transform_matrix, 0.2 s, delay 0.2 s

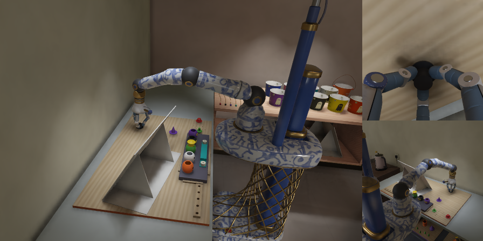R 678 -73 39, 1 0 -100, 90 44 0, 20, tips 0 -17 146, 16 9 146, -15 10 146. Base. Camera 309 1219 787, 8 -88 -47, -99 -12 6
matrix: -0.442 0.897 0.005 0.678 0.897 0.442 -0.005 -0.073 -0.007 0.002 -1.000 0.039; gripper: 0.020; thumb: 0.000 -0.017 0.146; index: 0.016 0.009 0.146; middle: -0.015 0.010 0.146
base: 0.000 0.000 0.000

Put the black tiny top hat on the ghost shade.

matrix: -0.442 0.897 0.005 0.673 0.897 0.442 -0.005 -0.071 -0.007 0.002 -1.000 0.057; gripper: 0.006; thumb: 0.000 -0.011 0.143; index: 0.008 0.005 0.142; middle: -0.008 0.005 0.143
